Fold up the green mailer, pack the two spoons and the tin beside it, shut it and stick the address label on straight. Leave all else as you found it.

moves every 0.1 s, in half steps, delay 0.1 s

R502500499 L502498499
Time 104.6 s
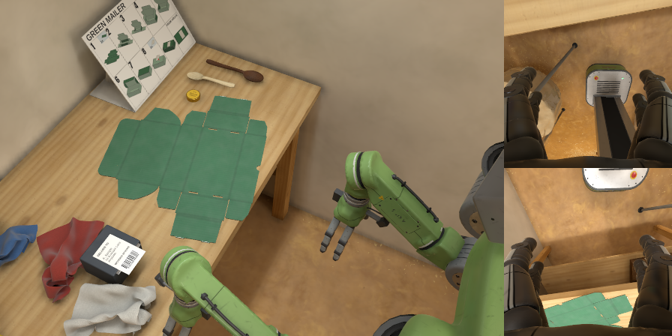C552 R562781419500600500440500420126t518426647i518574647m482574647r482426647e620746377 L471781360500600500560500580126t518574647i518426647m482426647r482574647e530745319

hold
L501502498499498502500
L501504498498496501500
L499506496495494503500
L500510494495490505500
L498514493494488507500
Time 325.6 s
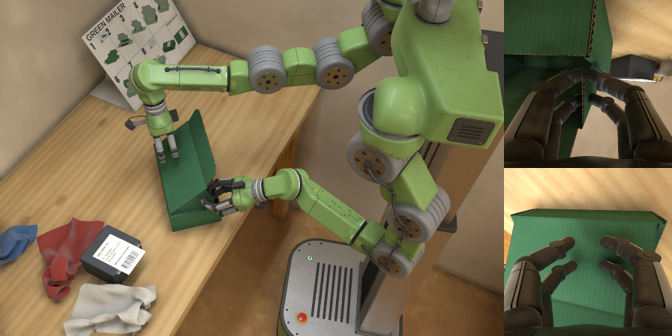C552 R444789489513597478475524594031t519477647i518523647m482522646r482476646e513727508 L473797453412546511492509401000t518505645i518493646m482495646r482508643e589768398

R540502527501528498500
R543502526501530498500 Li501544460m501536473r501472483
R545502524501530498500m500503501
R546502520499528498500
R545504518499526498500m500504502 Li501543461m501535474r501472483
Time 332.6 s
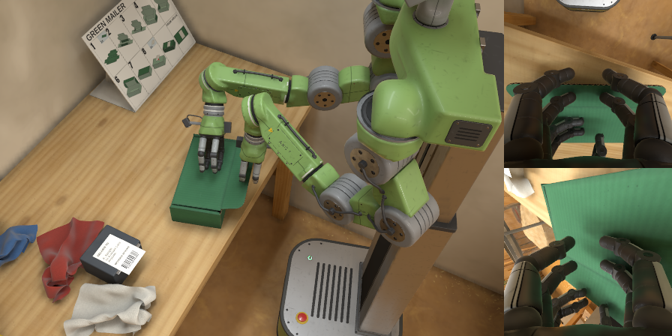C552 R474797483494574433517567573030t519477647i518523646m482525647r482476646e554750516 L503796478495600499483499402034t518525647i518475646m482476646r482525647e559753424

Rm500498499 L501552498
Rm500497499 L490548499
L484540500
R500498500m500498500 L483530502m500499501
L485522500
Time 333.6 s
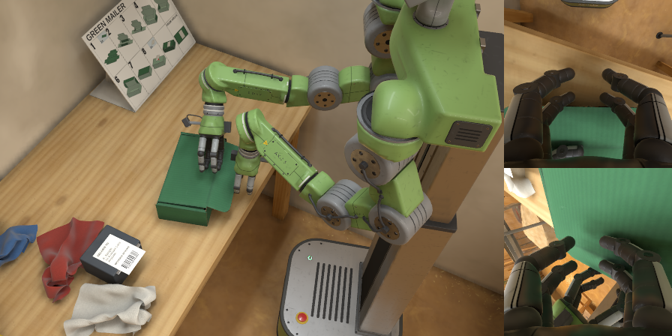C552 R474797482494574433517567573030t519477647i518523646m482523647r482476646e554750516 L500811478494600500483499402034t518525647i518475646m482474647r482525647e558759425

L563462490e530492473
R502496501 L563434488e527482476
R490482499500502500500e489498501 L543410493
R475466500500504500500 L521404497
R457454505 L506436500e493472511
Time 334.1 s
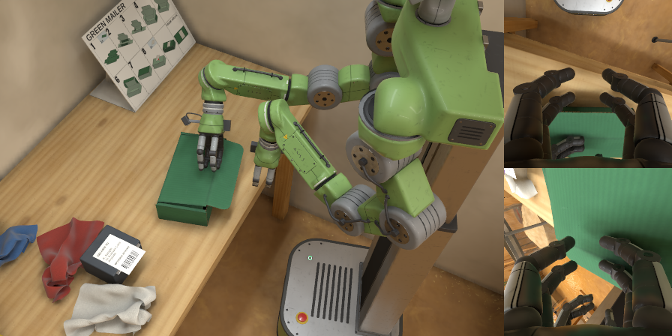C552 R473795482494574433517567573030t519477647i518523646m482523647r482477646e554750516 L512799476493600501482500402034t518525647i518475646m482475646r482525647e565755418

R440450509 L502474501
R424464513 L500496500
R415484515
R424518522
R439544527
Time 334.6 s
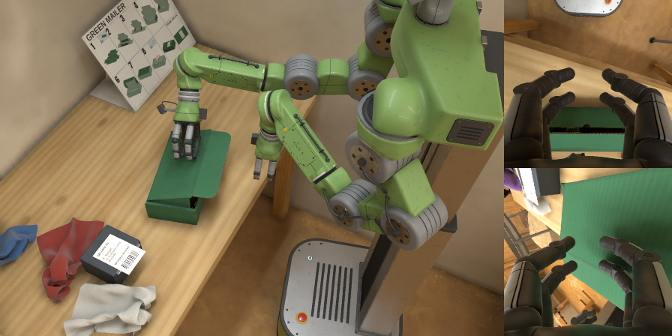C552 R454786485494574433518567572030t519477647i518523646m482523647r482476646e537742518 L513790476494600500483499402034t518525647i518475646m482475646r482525647e564752419

R451560531
R455558530
R472542520m500503501
Rm500505501
Rm500506501
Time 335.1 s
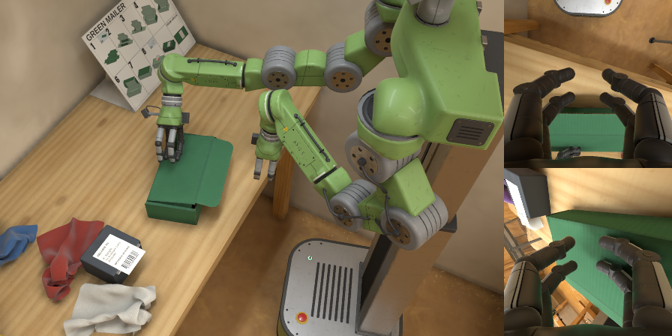C552 R443798492494574433518567572029t519477647i518521646m482519646r482476646e522738522 L513790476494600500483499402034t518525647i518475646m482475646r482525647e564752419

Rm500507502
R506508500i500502501m500508502
R515508498m500508502
R530508495i500503501m500509502
R550508492
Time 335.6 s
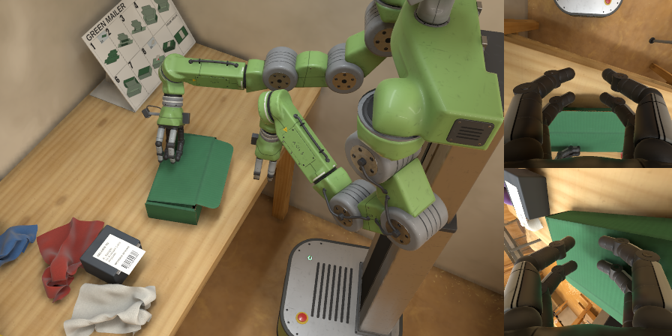C552 R444798492493575434518566573029t519477647i518521646m482521646r482476646e523739522 L513791476494600500483499402034t518525647i518475646m482475646r482525647e564752419

R561506489m500508501
R559506488i500504501m500508501
R546504491
R526492494i500504501
R511476497i500504501m500505501
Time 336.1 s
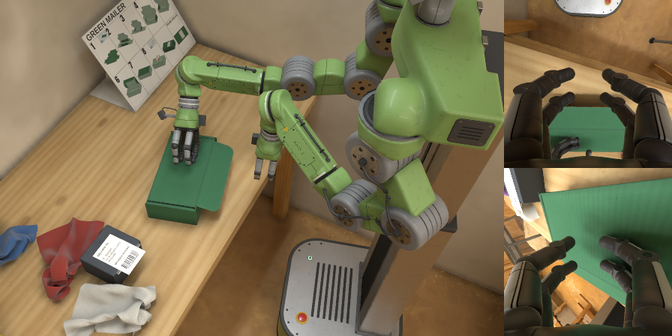C552 R455797490492575434518566573030t519477647i518523647m482525647r482477646e536745520 L513790476494600500483499402034t518525647i518475646m482475646r482525647e564752419

R504454499i500501500m500502500e502492501
R504444499i500499499m500500501
R504458499i500498499m500499500
Rm500497500
Rm500496499
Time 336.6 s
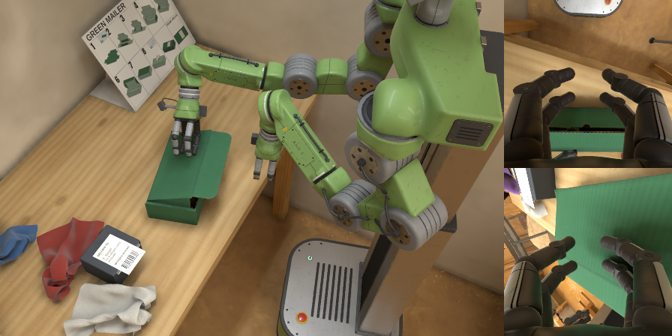C552 R456788489493574434518566572031t519477647i518524647m482527648r482476646e537743520 L513790476494600500483499402034t518525647i518475646m482475646r482525647e564752419

Rm500496499
R500496500
R498478499
R492456498
R468442489505500505500
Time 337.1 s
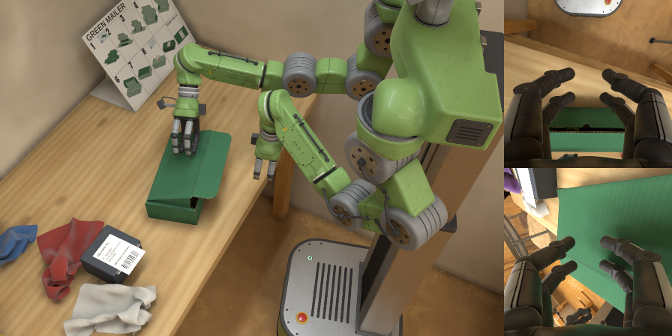C552 R455785490493574433518567572031t519477647i518524646m482523647r482477646e537742520 L513790476494600500483499402034t518525647i518475646m482475646r482525647e564752419

R443446481510500511500
R421486486514502516500
R412534496517502521500 L496498501
R417568503519502523500 L468492504
R424580505519502523500 L440484509
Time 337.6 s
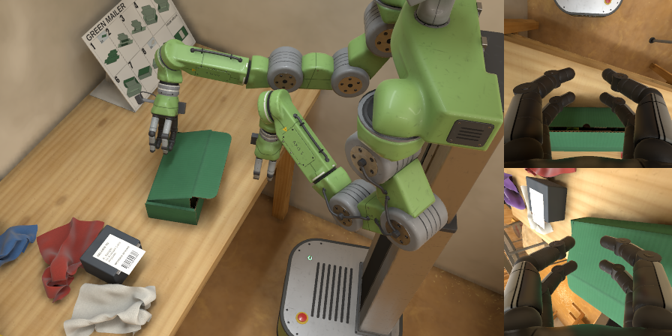C552 R438783487484579441511560579031t519477647i518523646m482523647r482476646e526736518 L512790476494600500482499402034t518525647i518475646m482475646r482525647e564752420

R435592504518502519500 L427480512
R446596500514502516500 L433482511
R469588500510502511500 L457488505
R494574500
R513546497
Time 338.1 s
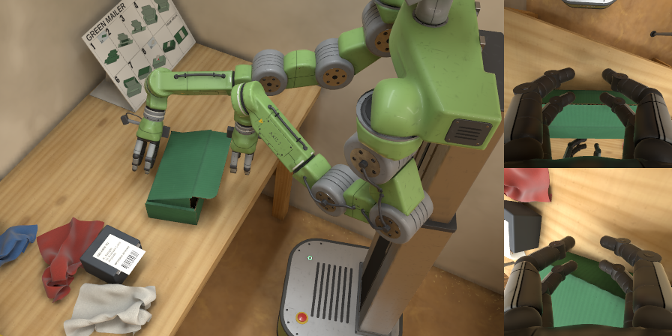C552 R423805488475583450504552585031t519477647i518523646m482523647r482476646e516736516 L497787478495600500483499402034t518525647i518475646m482475646r482525647e554749428

R524522496
R519506497
L502498501
R502500501
hold
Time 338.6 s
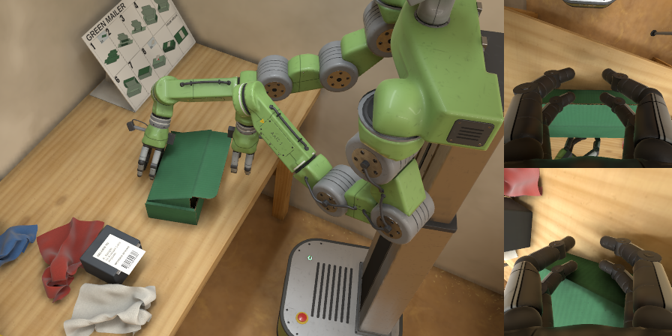C552 R426810488474583451504552585031t519477647i518523646m482523647r482476646e518741516 L497787478494600500482499402034t518525647i518475646m482475646r482525647e554749428

L500504500
L494528500
L482552504
L474552506
L469534506
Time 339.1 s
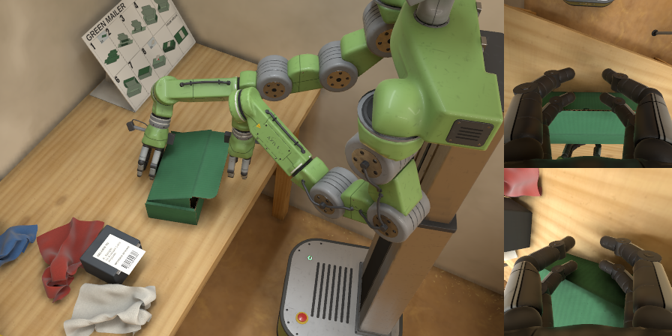C552 R426810488474583451504552586031t519477647i518523646m482523647r482476646e518741516 L495792479494600500483499402034t518525647i518475646m482475646r482525647e553752429

L470518505
L472510503
L472514503
Rr500501500 L470520505m500500501
L466520504500498500500
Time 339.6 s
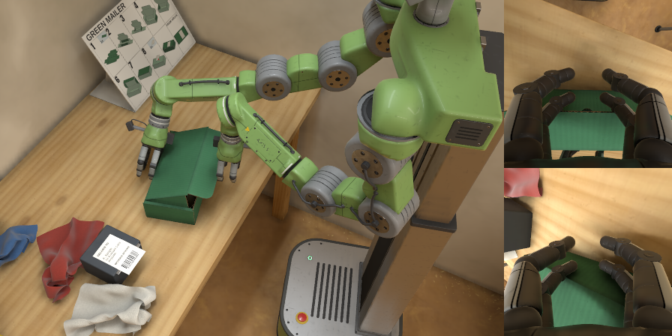C552 R426810488474583451504552585031t519477647i518523646m482523647r482477646e518740516 L487799480494600500482499402034t518525647i518475646m482475646r482525647e548755432

Rr500500501 L466514505m500501501
Rm500499500 L466504505
L466496505
L468494504
L474492504m500501499
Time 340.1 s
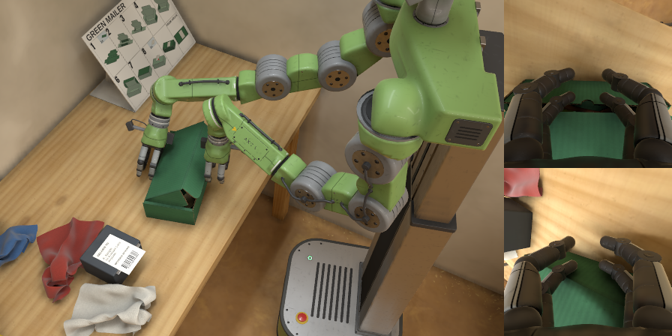C552 R426810488474583451504552585031t519477647i518523646m482523647r482477647e518740516 L478802482495600500483499402034t518525647i518475646m482475647r482525647e542755435

L505490497
Rr500501499 L537482493
L560464491
L563444490
L541426492
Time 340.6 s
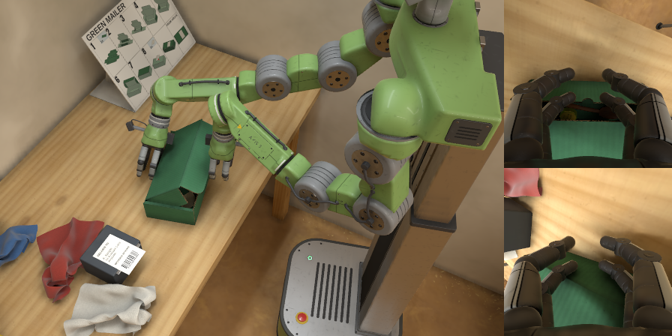C552 R426810488474583451504552585031t519477647i518523646m482523647r482477646e518741516 L484796481494600501483500401034t518525647i518475646m482475646r482525647e545754434

L517424498
L502448501
hold
hold
hold
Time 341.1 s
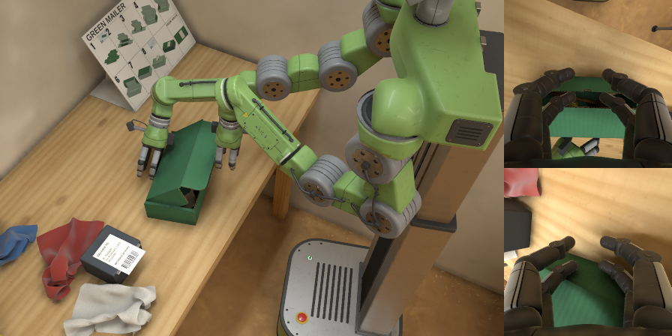C552 R426810488474583451504552585031t519477647i518523646m482523647r482478646e518741516 L487784480494600500483499401034t518525647i518475646m482475646r482525647e547746433

hold
hold
L504498499
hold
hold
hold
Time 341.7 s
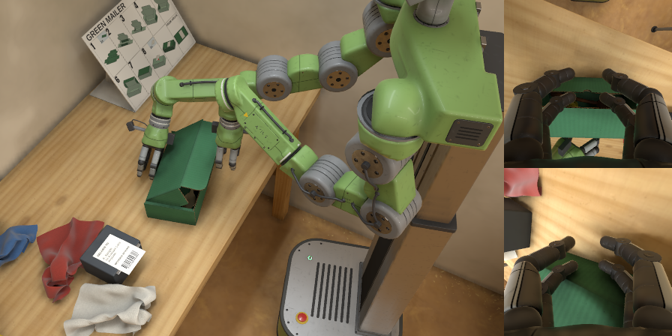C552 R426810488474583451504552585031t519477647i518523646m482523647r482478646e518741516 L487784480495600500483499401034t518525647i518475646m482475646r482525647e547746433

L483472502501502504500
L464452505502502509500
L455468507
L462506504
L472542503
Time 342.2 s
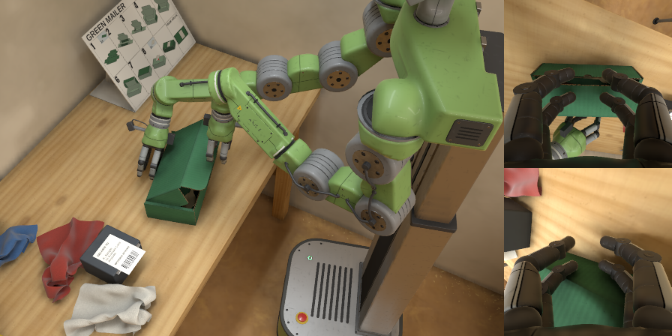C552 R426810488474583451504552586031t519477647i518523646m482523647r482478646e518741516 L480779481491600501482499402034t518525647i518475646m482475646r482525647e543743435

L483562502
L487558501
L485542502
L482528504m500499501
Rr500499500 L483522502
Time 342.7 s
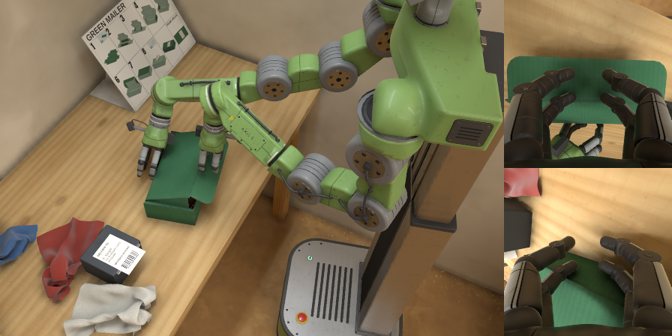C552 R426810488474583451504552586031t519477647i518523646m482523647r482478646e518741516 L474791482491600501482499402034t518525647i518475646m482476646r482525647e540749437

Rm500501500 L489512501
L494504498
Rr500499501
Lm500498501
L498498499r500501500
L509490498499498498500
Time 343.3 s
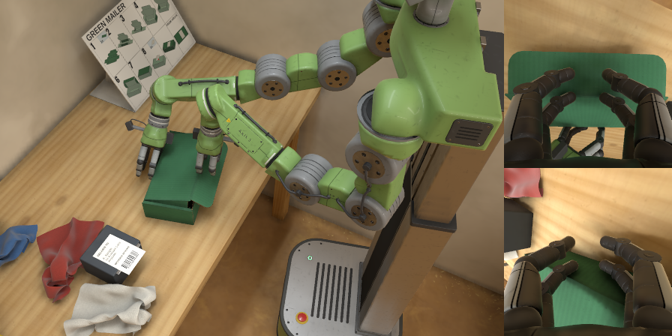C552 R426810488474583451504552585031t519477647i518523646m482524647r482478647e518740516 L473793483491600501481500402034t518525647i518475646m482475646r482524647e538751437

Rm500499500r500498500 L524480496500500494500
L550474490499500496500
L572478486m500500499
L581502484
L576532487m500501499
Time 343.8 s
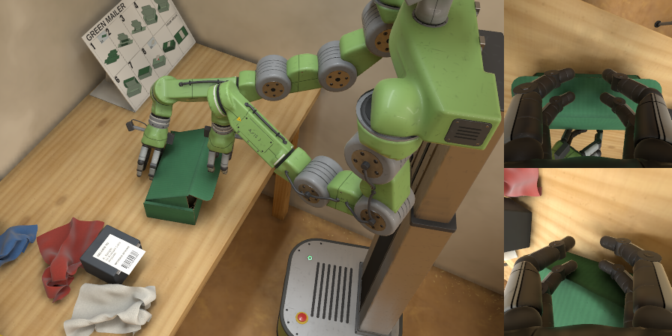C552 R426810488474583451504552585031t519477647i518523646m482523647r482476647e518741516 L483789481493600501482500402034t518525647i518475646m482474647r482525647e544749434

Rr500501500 L550554492
L522558495
L504538499
hold
hold
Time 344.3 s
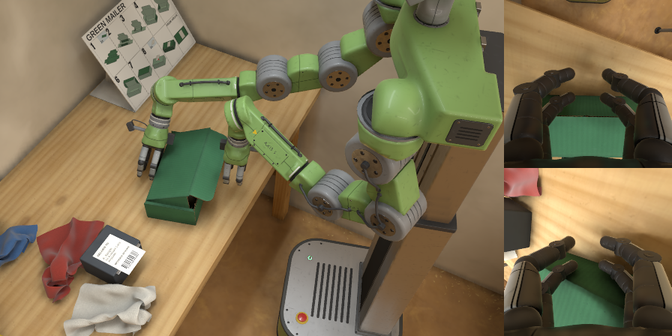C552 R426810488474583451504552585031t519477647i518523646m482523647r482477647e518741516 L492800479494600500482499402034t518525647i518475646m482475646r482525647e552755429

hold
L492500500
L477502502
L466502505
L461504506
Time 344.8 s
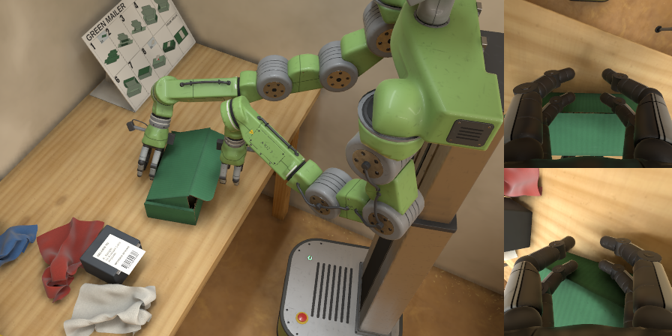C552 R426810488474583451504552586031t519477647i518523646m482523647r482477647e518741516 L489801479494600500482499402034t518525647i518475646m482475646r482525647e550755430

L461504506
L463502507m500500501
L467498506r500499500
L470496505
Rm500501500 L468494504
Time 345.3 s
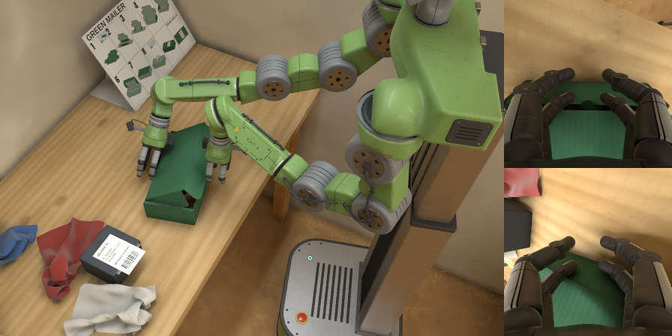C552 R426810488474583451504552585031t519477647i518523646m482523647r482477647e518741516 L479802481494600500482499402034t518525647i518475646m482474647r482525647e543754434

Rr500500499 L468496504m500501500
L472496505501498504500
L476500504502498509500
L485510502503500511500m500502499
Rr500499500 L496518501503500513500
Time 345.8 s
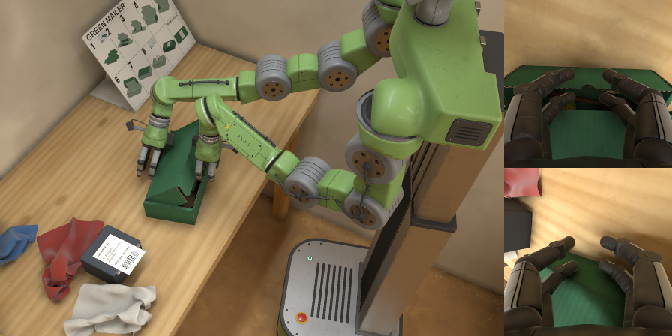C552 R426810488474583451504552585031t519477647i518523646m482523647r482478646e518741516 L471801483491600501482500402034t518525647i518475646m482474647r482525647e539753437

L502526499502500517500
Rr500499501 L505528497504500518500
L505520497501500511500
L504506499501500504500
Rm500499500
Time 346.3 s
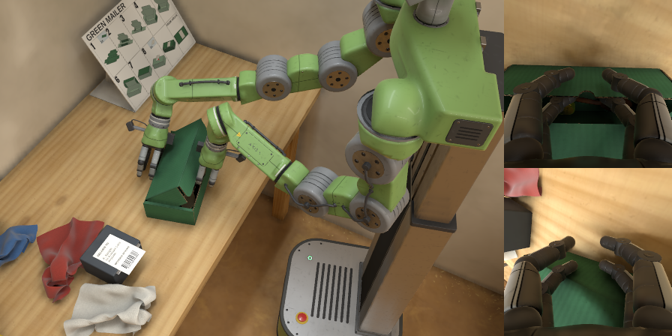C552 R426810488474583451504552586031t519477647i518523646m482523647r482477647e518741516 L471807482479598503482499402034t518525647i518475646m482476646r482525647e544759434

hold
R502496501 Lm500499500r500501500
R493482504499502502500
R484464506499504502500
R488432505
R504408501499502498500e504486501 Lm500499501
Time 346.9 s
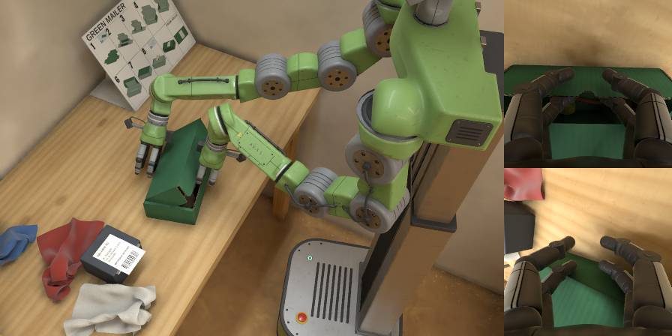C552 R424807489473583451505552585031t519477647i518523646m482523647r482477647e517739516 L471807483479598504482500402034t518525647i518475646m482475646r482525647e544759434

R538404496491500485500
R572414494482500473500
R594428498480498466500
R597442501480496466500
R575476499486496476500 L500500500
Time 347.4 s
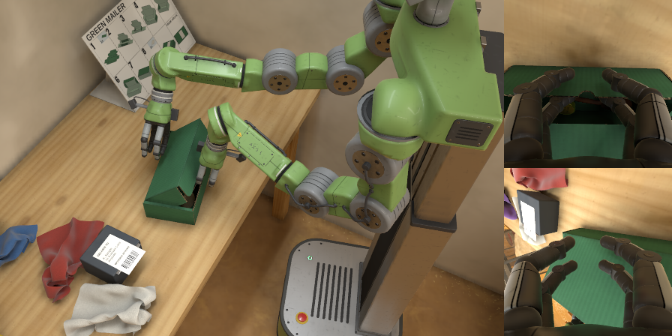C552 R433787488482582445512557581031t519477647i518523646m482523647r482477647e523736518 L471807483479598504482500402034t518525647i518475646m482475647r482525647e544759434

R546506498
R528520495
R520518495m500501500 Lm500500499
R520520495m500504501
R522524493m500507502
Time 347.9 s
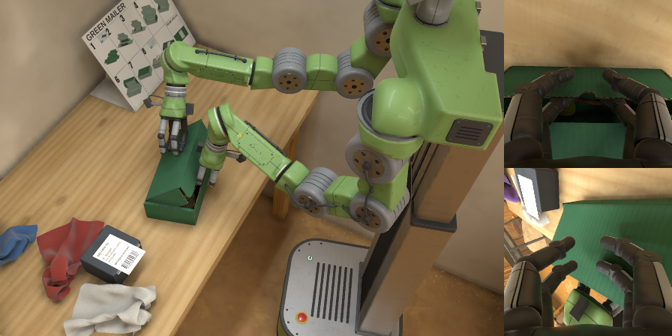C552 R447784488493579439519561577031t519477647i518523646m482518645r482477647e529737519 L471808482480598503482499402034t518525647i518475646m482475647r482525647e544759433

R524528494m500509503 Lm500498500
R520528495m500511504
R514520495m500512504 Lr500499500
Rm500512503
Rm500512503
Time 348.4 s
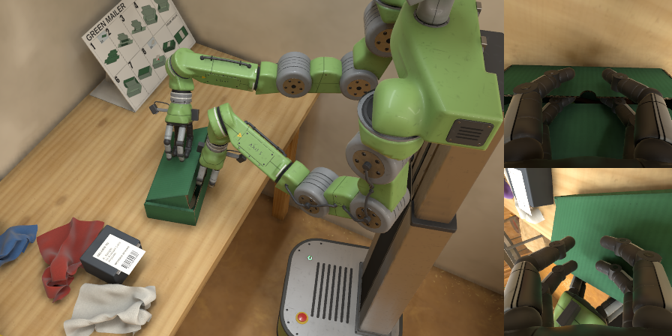C552 R451788487493579439519561577031t519477647i518523646m482518645r482477647e532740518 L471807482480598503482499402034t518525647i518475646m482475646r482526647e544759434

Rm500513503
Rm500513503
hold
Rm500511502 Lm500501500
hold
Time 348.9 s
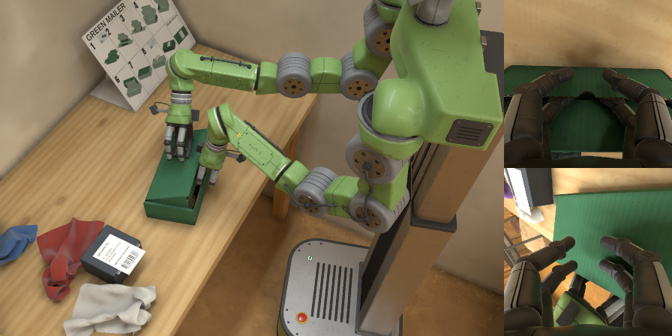C552 R451789486494579439519561577031t519477647i518523646m482523647r482477647e532740518 L471807482480598503482499402034t518525647i518475646m482474646r482525647e544759434

R506504500 L500492500
R509504498m500509501 L502486501
R509506498 L504478499m500502500
L506472500
R507506498m500507501 L511472497
R507508498m500506501 L518474496501500498500
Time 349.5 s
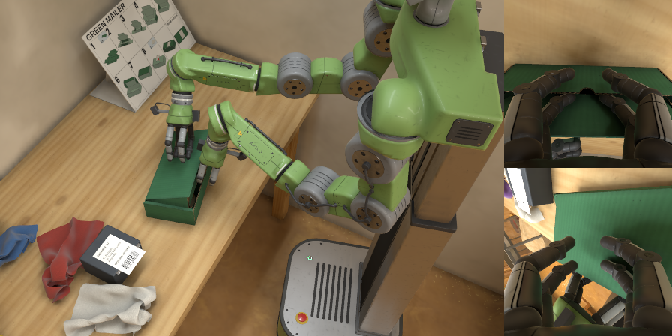C552 R452789486493579439519561577031t519477647i518523646m482525647r482477647e533740518 L472804482480598503482499402034t518525647i518475646m482475647r482525647e545758433

R509512498 L526474496499500496500
R509514498m500505501 L534468495498500493500
R511516499m500504501 L541460494498500491500
R511518499 L541450492499500489500m500499500
R509516498m500502500 L533450494498500491500
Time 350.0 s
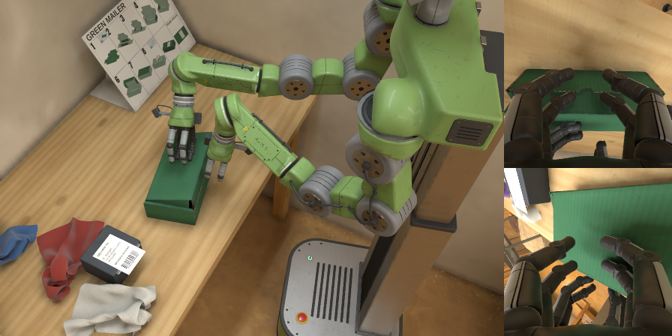C552 R453791486494579439519561577031t519477647i518523646m482526647r482477647e534742518 L479797481484599503482499402034t518525647i518475646m482476647r482525647e547755432

Rm500501500 L518470496
hold
Rm500501500
Rm500500501
hold
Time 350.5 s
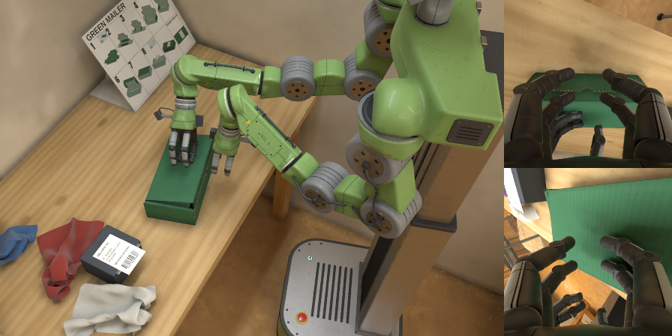C552 R454794486494579439519561577031t519477647i518523646m482526647r482477647e535743518 L483791480487599502481499402034t518525647i518475646m482475647r482525647e548751432

Rm500499501
Rm500499500e498498499 Le495514505
hold
Rm500499499
R502500499 L501496496502498501500t500497500i500502500m500503500r500498500
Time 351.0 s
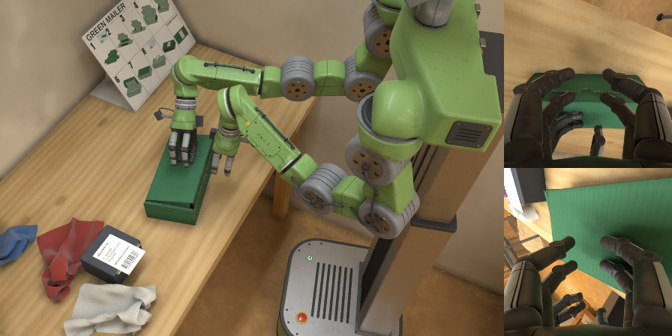C552 R454794486494579439519561577031t519477647i518523646m482524647r482477647e535743518 L483791480487599502482499402034t518525647i518475646m482475647r482525647e547753432

R506510500 L498492475508488508500t500496499i500504499m500505499r500495499
R508520500 L491488448516476519500t500486495i500518494m500519493r500481493
R508524500 L483484413525462529500t500498500i500502500m500502500r500498500
R504520499 L475482388536452536500t500492498i500511497m500512497r500489497
R503516497 L468486378544446536500t500506502i500493503m500493503r500508503
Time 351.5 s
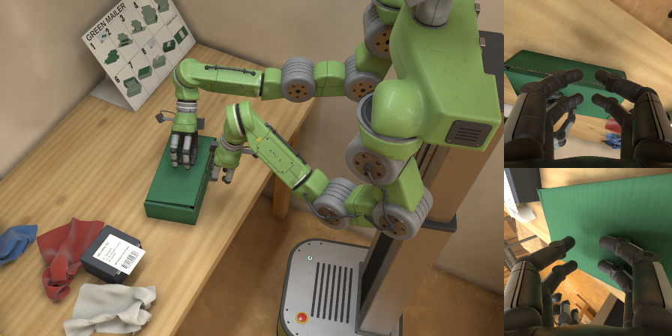C552 R455797486494579439519561577029t519477647i518522646m482521646r482477647e536744518 L480788468472595512501512401016t518517645i518485644m482485644r482515644e555757424

R503516497i500502501 L462494378549448535500r500506502
Ri500503502m500502501 L455506381553450535500
R500500500i500504502m500501501 L499500502500500500500t500502501m500496501
Ri500506502
Ri500506502m500499500
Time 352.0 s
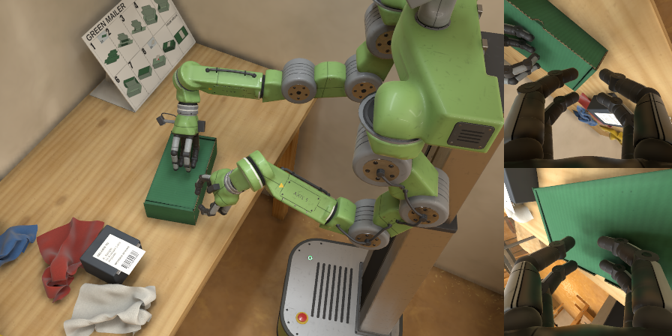C552 R455799486493579439519561577028t519477647i518520646m482524647r482477647e535745518 L473787448450582526524542413025t518521646i518480646m482480646r482521646e573764415

R501500502 L502502501
hold
Ri500507502
R502492499i500507502 L490496491
R502480499 L469492475
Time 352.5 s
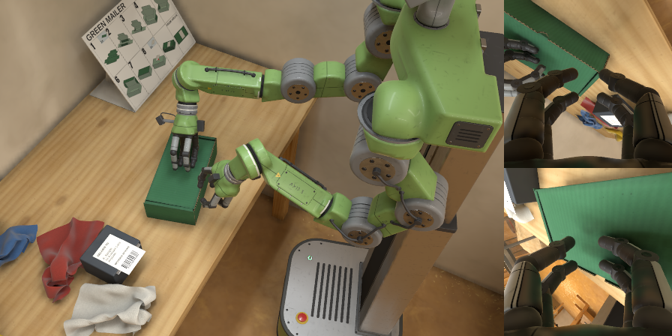C552 R454799486493579439519561577029t519477647i518521647m482523647r482477647e535745518 L474786452454586523520535409026t518521647i518479646m482479646r482521646e570763415

R502470509508500500500t500498500i500508501m500502500r500498500 L448488453
R500466525522500502500i500501499 L430488434
R497466534531500502500i500498499 L430494422511490507500
R494470538533500500500i500497499 L437504417526476517500
R487476540535500499500 L449518417541466523500
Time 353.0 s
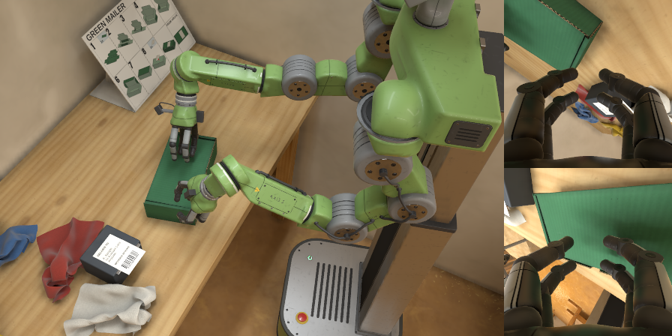C552 R454792492493587452519549585036t519475647i518527647m482525647r482475647e536741517 L458785438451583525523541412026t518521647i518479646m482479646r482521646e560762417

R483482541535500501500 L453524418549462525500
R479488542535500501500 L457534420553464526500
R477494541535500501500 L456544424554466524500
R473496540535500501500 L455554428556470523500
R473498539535500501500 L455560435558472521500
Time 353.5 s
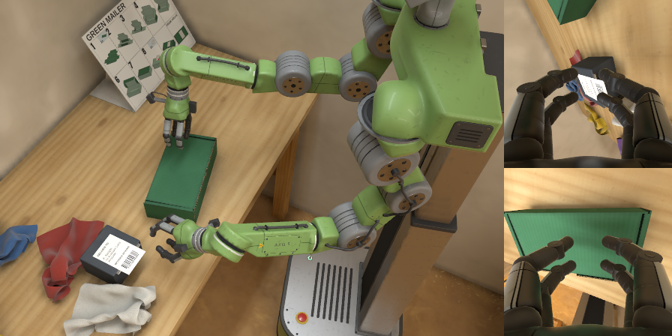C552 R449789502493597477519524595035t519475647i518526647m482525647r482475647e531736514 L446791420429559538533576443026t518521647i518479646m482479646r482521646e564769416

R477498533531500500500 L460556446553476518500
R483498525525500500500 L471546459544484514500
R492498516516500502500 L483530477527490509500
R498498508 L496512493511494505500
hold
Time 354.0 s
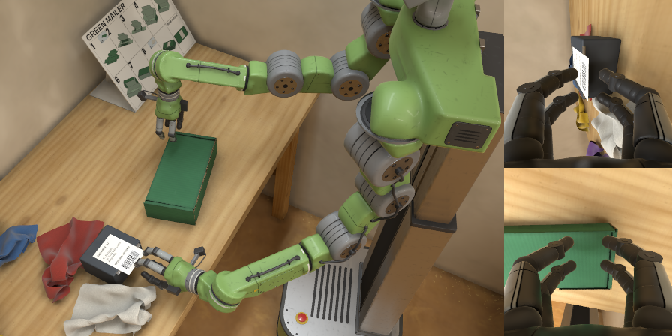C552 R443789510493600501519500598035t519475647i518526647m482525647r482475647e525733512 L436803407416532544528595485026t518521647i518479646m482479646r482521646e558773412

L503498503
hold
hold
hold
R504498501 L501498504
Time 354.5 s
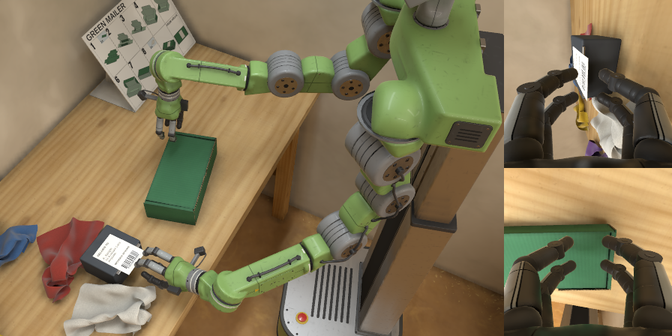C552 R443789510493600502519500598035t519475647i518526647m482525647r482475647e525733512 L436803407415531543528595486026t518521647i518479646m482479646r482521646e558774412

L501498504
hold
hold
hold
L483500508
L467502516t500496499i500505499m500505499r500495499
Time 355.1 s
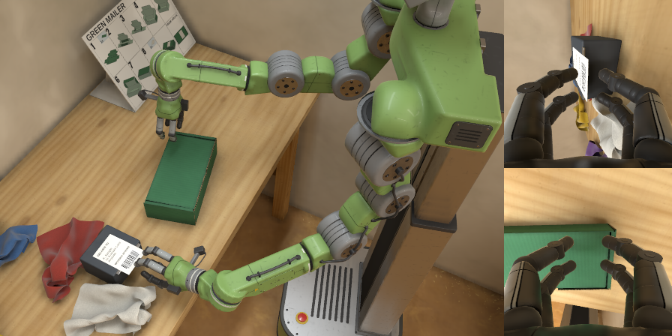C552 R443789511493600502519500598035t519475647i518526647m482525647r482475647e525733512 L436803408416531544528595486026t518521647i518479646m482479646r482521646e558774412

R501498502 L464502518t500498500i500501500m500502500r500498500
L475502516t500495500i500504500m500504500r500495500
L487500509i500503501m500504501r500496501
Lt500495500r500496500
Lt500495500i500504500m500505500r500495500
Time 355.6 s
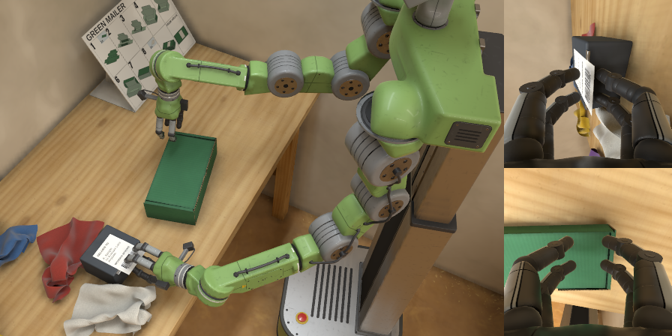C552 R443789511493600502519500598035t519475647i518526647m482525647r482475647e525733512 L428804411416531544528595486018t518516646i518483646m482483646r482517647e553773411

Lt500495500i500505500m500506500r500495500
Lt500495500i500505500m500506500r500495500
Lt500495500i500505500m500505500r500495500
Lt500495500i500505500m500506500r500495500
Lt500495500i500505500m500505500r500495500
